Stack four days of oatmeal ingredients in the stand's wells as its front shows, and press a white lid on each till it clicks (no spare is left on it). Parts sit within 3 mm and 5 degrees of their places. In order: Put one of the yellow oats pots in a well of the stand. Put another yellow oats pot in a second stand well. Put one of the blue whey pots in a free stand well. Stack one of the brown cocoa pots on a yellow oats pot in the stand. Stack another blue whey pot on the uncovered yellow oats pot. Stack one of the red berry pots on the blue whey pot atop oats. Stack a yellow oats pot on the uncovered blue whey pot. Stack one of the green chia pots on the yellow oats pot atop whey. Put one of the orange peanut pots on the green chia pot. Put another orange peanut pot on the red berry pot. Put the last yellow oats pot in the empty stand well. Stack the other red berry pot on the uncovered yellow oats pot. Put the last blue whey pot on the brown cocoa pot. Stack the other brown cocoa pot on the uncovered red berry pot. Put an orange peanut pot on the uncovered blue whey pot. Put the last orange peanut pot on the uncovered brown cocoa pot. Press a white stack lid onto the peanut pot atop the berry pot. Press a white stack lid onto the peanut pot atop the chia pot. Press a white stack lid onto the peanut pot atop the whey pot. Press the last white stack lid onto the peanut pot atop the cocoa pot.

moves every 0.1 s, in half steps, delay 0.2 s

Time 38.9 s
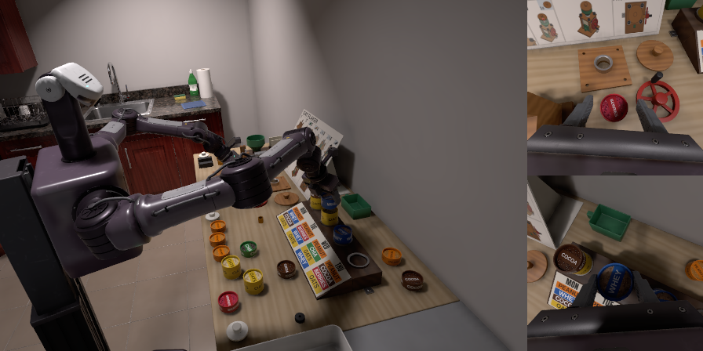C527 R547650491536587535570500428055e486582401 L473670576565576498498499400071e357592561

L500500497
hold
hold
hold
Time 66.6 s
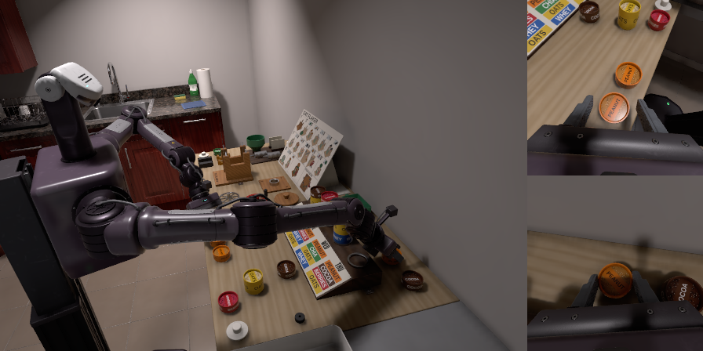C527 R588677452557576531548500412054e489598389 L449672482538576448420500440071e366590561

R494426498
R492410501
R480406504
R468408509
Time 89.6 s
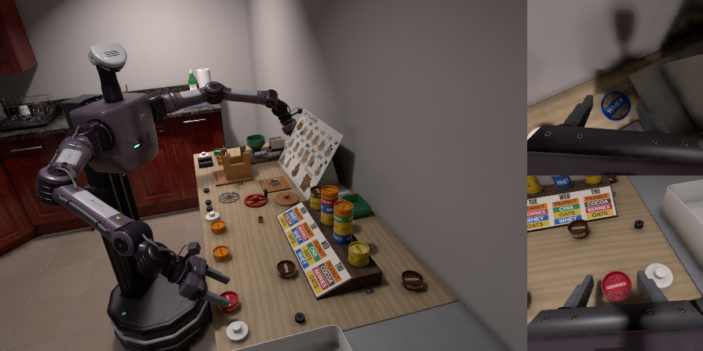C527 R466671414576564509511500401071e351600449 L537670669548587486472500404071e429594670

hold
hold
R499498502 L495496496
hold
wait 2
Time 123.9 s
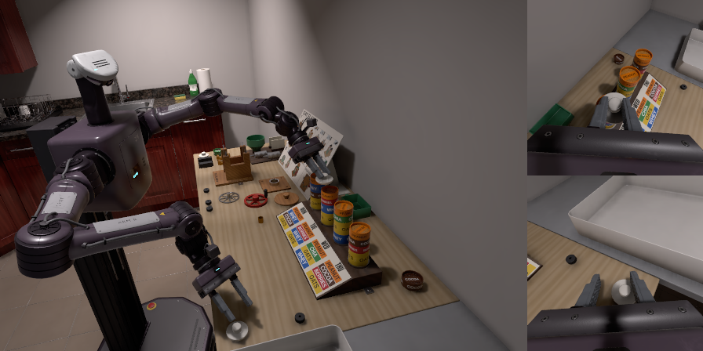C527 R476669393556564447431501428047e389597376 L543627489551564443426500433022e443581573

R494508500 L504510501
hold
hold
hold
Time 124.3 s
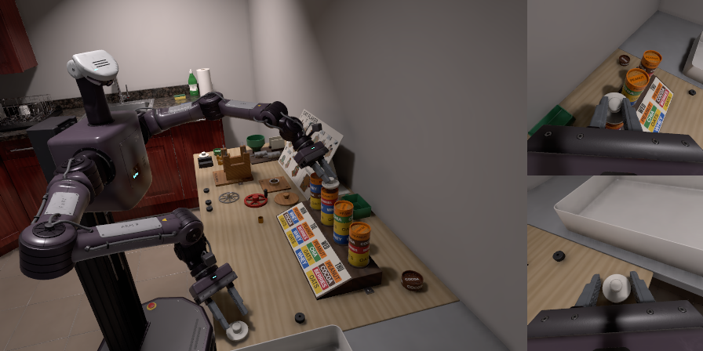C527 R473673391553564445428500431047e390598376 L546631488554564445428500430022e444584568

hold
hold
R499496504 L495498506
hold
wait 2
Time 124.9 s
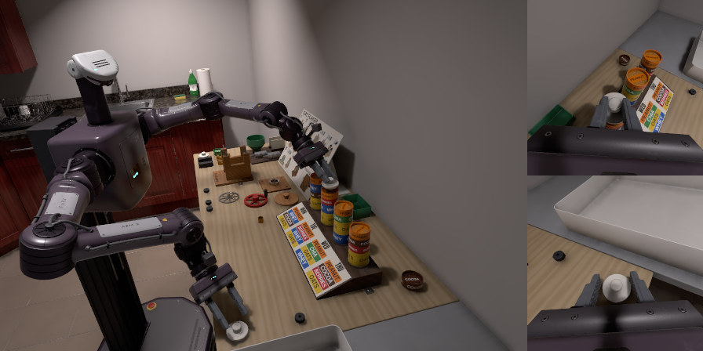C527 R473673391553564445428500431047e390598376 L546631489554564445428500430022e444584568

hold
L497506500502500501500
L497512500
L496516502
L496516505
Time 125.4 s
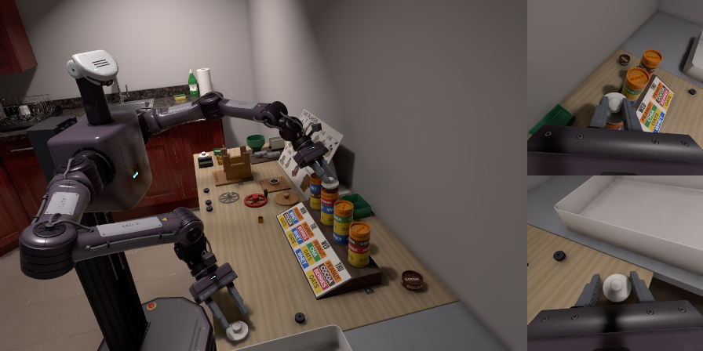C527 R473673391553564445428500431047e390598376 L546632488553565445428500431022e444584567

L496514505
L497510503
L496508502
L496508502
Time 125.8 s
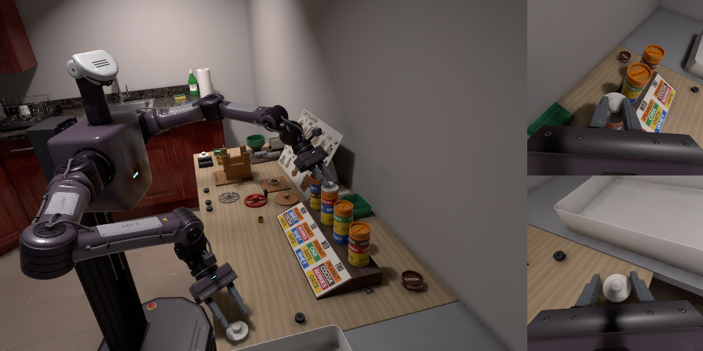C527 R473673391553564445428500431047e390598376 L546635488553565445428500430022e445586568

L495512503
L495516503
L495522503
L495526503
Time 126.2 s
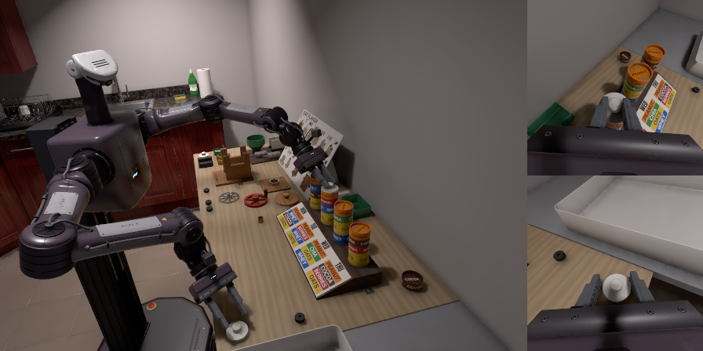C527 R473672391553564445428500431047e390598376 L546635488554564445428500430022e445586569

L495530503
L495532503
hold
hold
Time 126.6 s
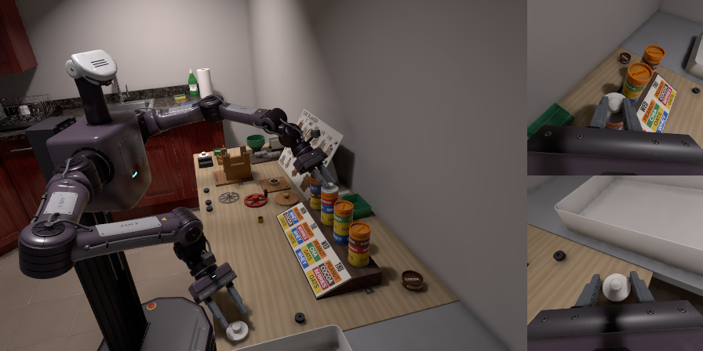C527 R473672391553564445428500431047e390598376 L546636488555562444428501430022e445587569

R502506501
R500516500
R500522500 L495522503
R502524501 L496514502
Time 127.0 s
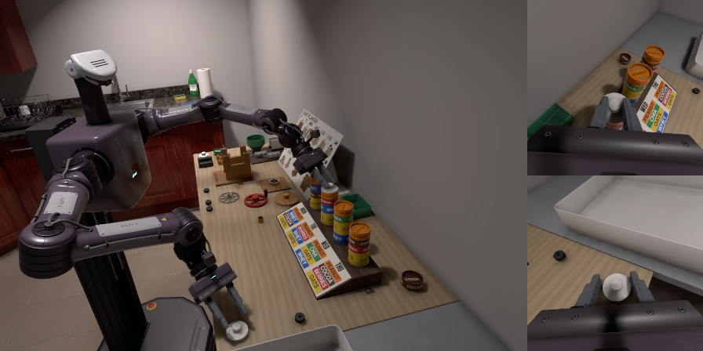C527 R473673391553564445428500431047e391598376 L546636488555562444428501430022e445587569

R500520503 L496506502
R499512502 L496500502
L496498502
R496498502
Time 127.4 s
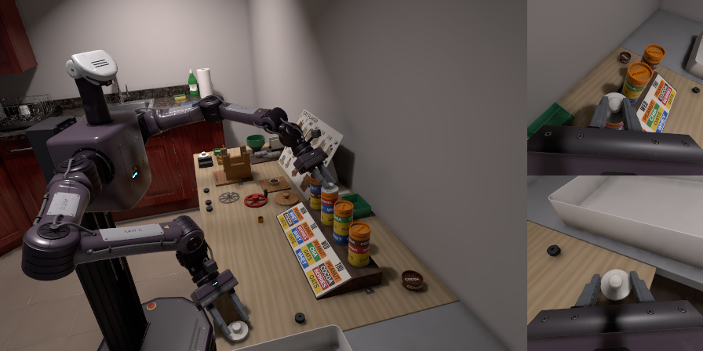C527 R473679391553564445428500431047e391599376 L546636488554564445428500430022e445586568

hold
R497498503500500500465 L496500502500502500520
hold
hold
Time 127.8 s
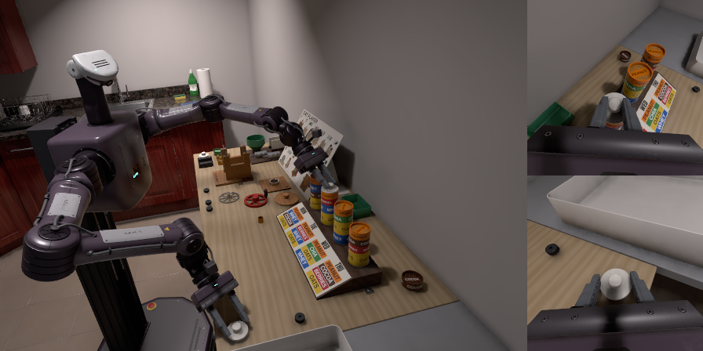C527 R473679391553564445428500431047e391599376 L546636488553565445428500430022e445586568

hold
hold
hold
hold
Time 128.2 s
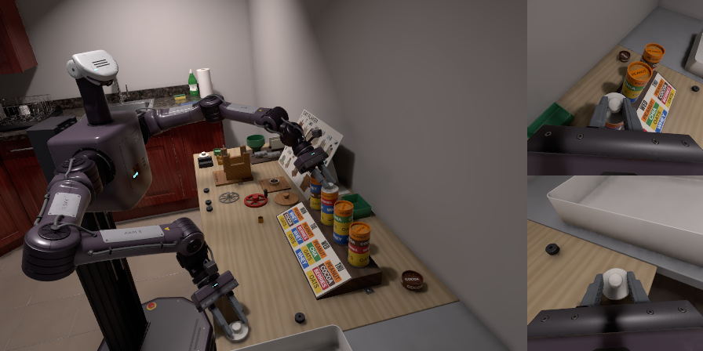C527 R473679391553564445428500431024e391599376 L546636488553565445428500431037e445586568

hold
R497496503 L497496503
R499486502 L497492503
R500474503498498499500 L495486503
R505458510498496499500 L495474503
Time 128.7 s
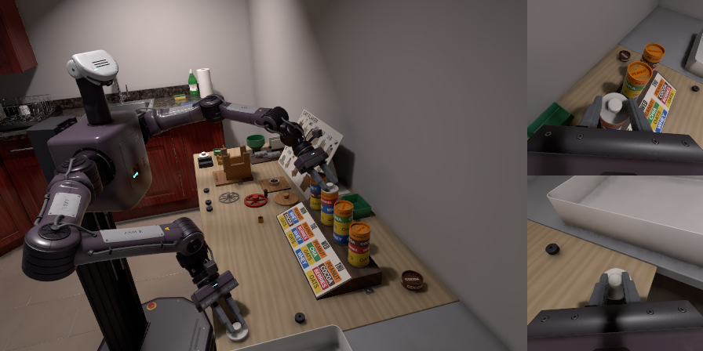C527 R473679391553564445428500431021e391599376 L546636488553565445428500431042e445586568

R515444519500494500500 L493466508
R535440536500486500500 L488464514
R554442553500480500500e538480515 L484468521
R565444562500476500500 L477478533
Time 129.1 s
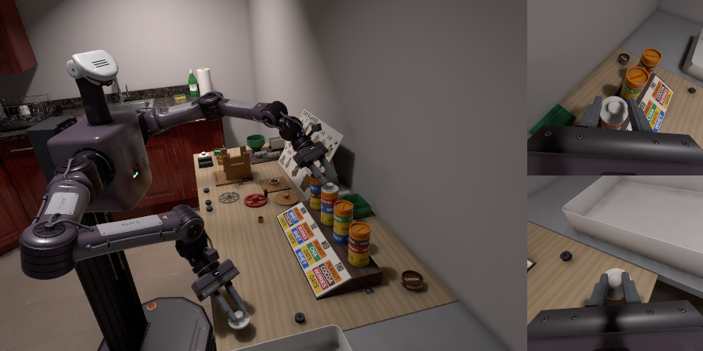C527 R476669394556564447431500428021e391598376 L546630489553565445428500431042e444584568

R569446566500474500500 L470490543
R568448568500474500500 L465500552
R568448568498474499500 L461504556
R567450567498472499500 L461508553
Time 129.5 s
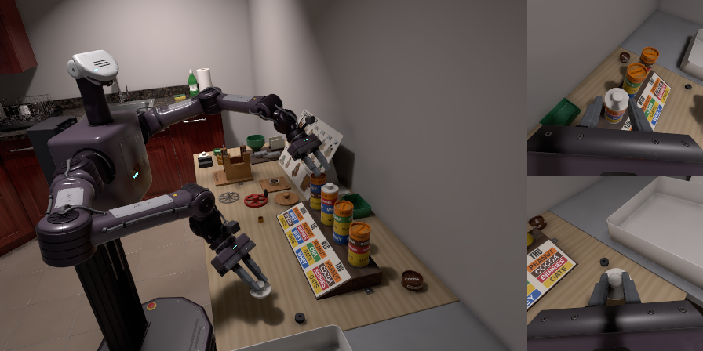C527 R493656409565564460448500415021e401593380 L540626498553565445428500431042e441581582

R568452568501472498500 L465510546
R569454566501472498500e538482526 L471510539
R571456568500472500500e543476533 L478510531
R570458569500472500500 L484508521
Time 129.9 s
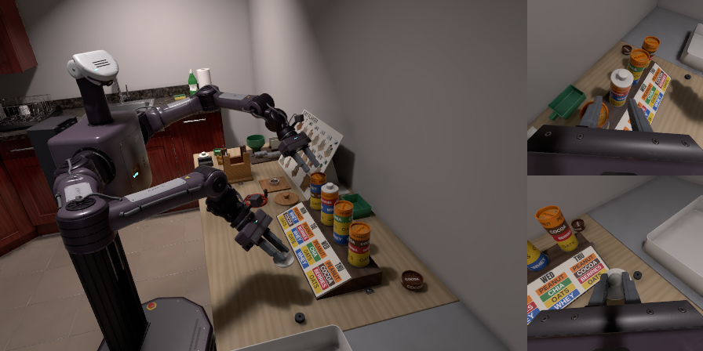C527 R509646424573564474467500406021e409589385 L533629509553564445428500431042e436582594

R568456571501472498500 L490504515
R568454568501472498500
R567454567500472500500
R567452567500474500500
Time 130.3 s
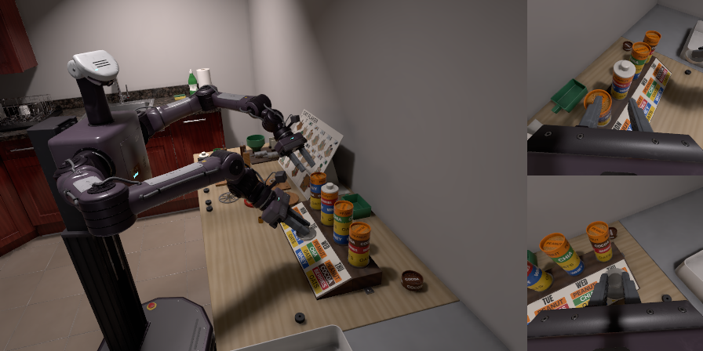C527 R524638437576564489485500401021e416586391 L531630512553564445428500431042e434583598

R565454568501474498500
R567464569500472497500
R565478568498472499500
R555498559500476500500
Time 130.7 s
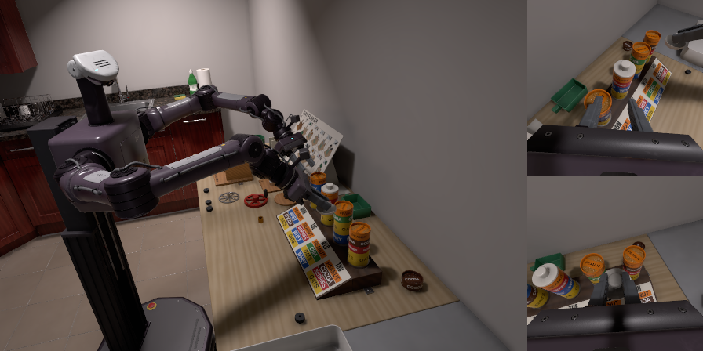C527 R542627454576564507509500400021e428583404 L531630512553565445428500431042e434583598

R543512545501482498500
R527518527501488498500
R511518512500494500500
R500508503
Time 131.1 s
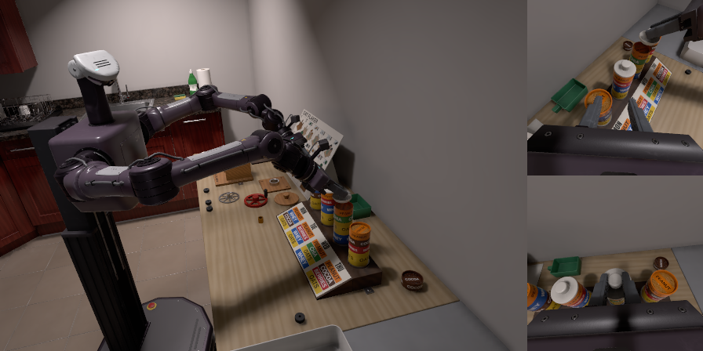C527 R552629464575564518524500403021e434584414 L531630512553565445428500431042e434583598

R496502502
hold
hold
hold
hold
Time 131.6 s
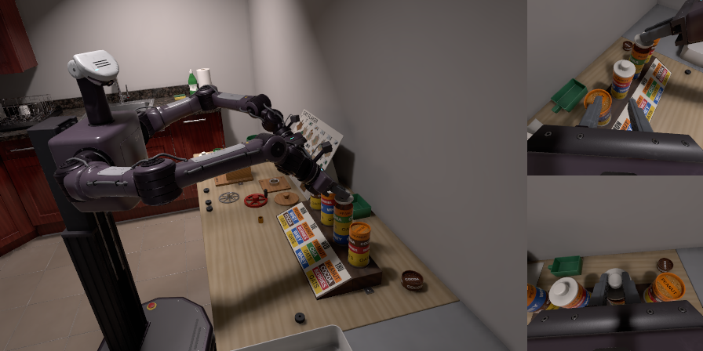C527 R553630465575564518524500403021e435585415 L531630512553565445428500431042e434583598

R496500499
R494500498 L497498497
hold
hold
hold
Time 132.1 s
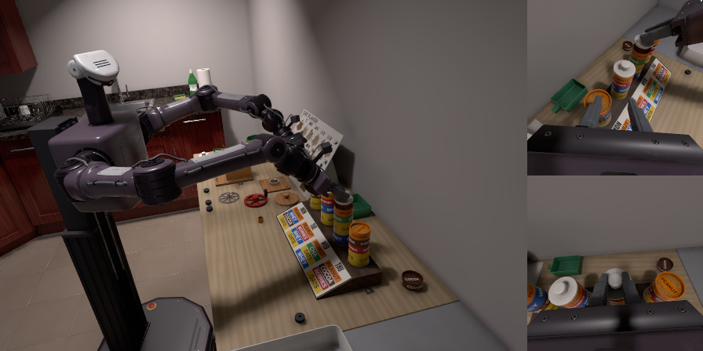C527 R553631464575564518524500403021e435585414 L531630512553565445428500431042e434583598

R498504499
R501512498
R500516500
R497514500
R497512500
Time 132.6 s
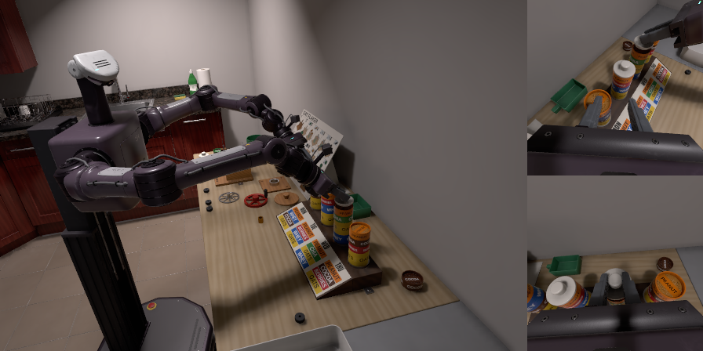C527 R553632464574564518524500403021e435585415 L531630512553565445428500431042e434583598

R496510499
R496508499
R496508499
R496512499
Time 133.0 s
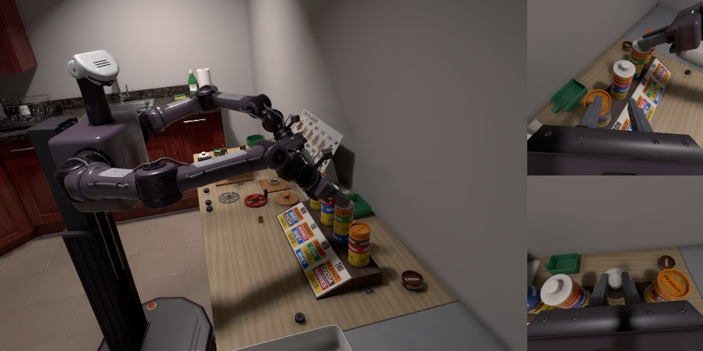C527 R553635464575564519524500403021e435587414 L531630512553565445428500431042e434583598

R496516499
R496520499
R494526500
R494530500
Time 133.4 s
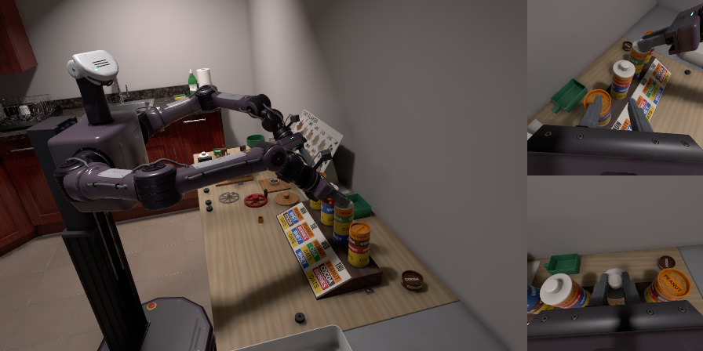C527 R553636464575563519524500403021e435588414 L530630512553564445428500431042e434583597

R494534500
hold
hold
R493522499
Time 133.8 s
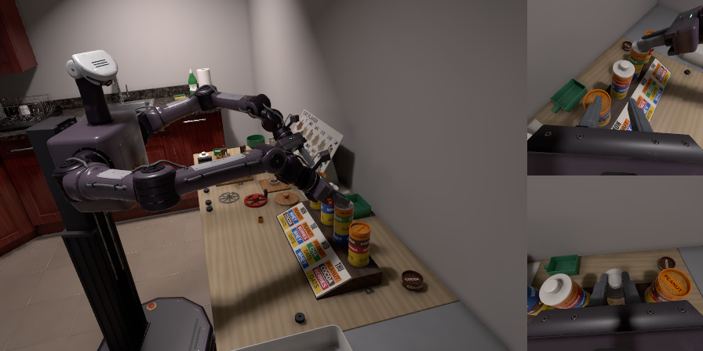C527 R553636464577561519524500403021e435588414 L530630512553564445428500431042e435583597

R496512499
R496504499
R496498499499500504520 L497498500
hold
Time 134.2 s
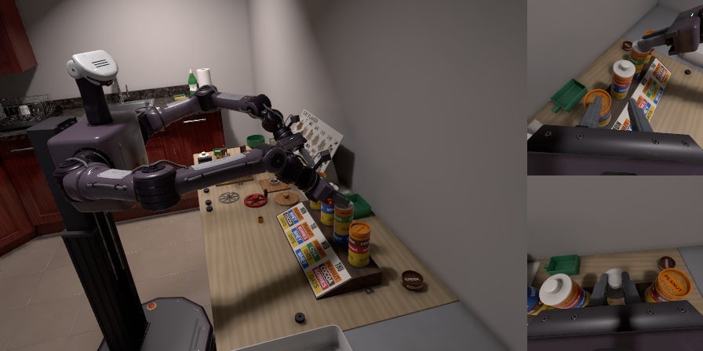C527 R553636464576562519524500403021e435588414 L531630512553565445428500431042e435583597

hold
hold
R497496500
hold
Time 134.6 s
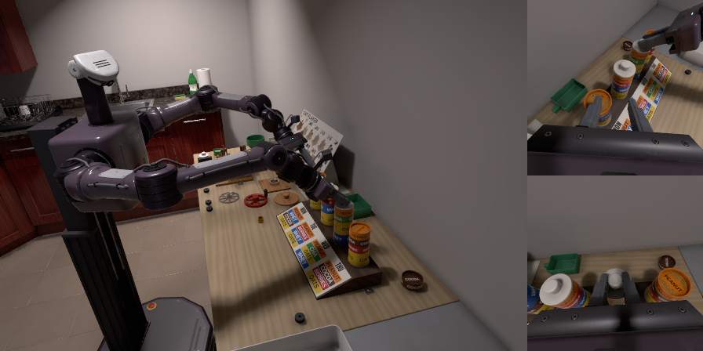C527 R553636464575564519524500403024e435587414 L531630512553565445428500431042e434583598

hold
R496488502
R494476500
R486462504e500480506
